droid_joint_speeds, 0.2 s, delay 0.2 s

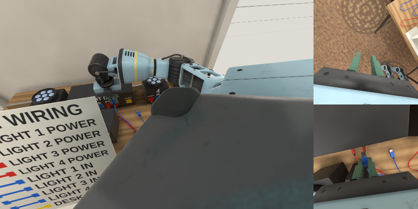R joints 88 46 -65 88 -111 95 -100, 558 -321 106, 5 -5 -100, -69 -73 0, 14. L joints 86 125 -52 118 111 -75 -1, 288 570 332, 35 0 -94, -1 -100 0, 30. Torso joints 436. Base. Head -58 48. Camera 139 -67 566, 36 -57 -74, -85 -53 0

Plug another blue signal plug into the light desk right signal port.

[-0.03, -0.27, -0.09, -0.35, -0.12, -0.16, -0.06, 1.00, 0.00, 0.00, -0.01, 0.00, 0.00, 0.00, -0.01, 0.72, 0.000, 0.000, 0.000, 0.00, 0.00, 0.00]
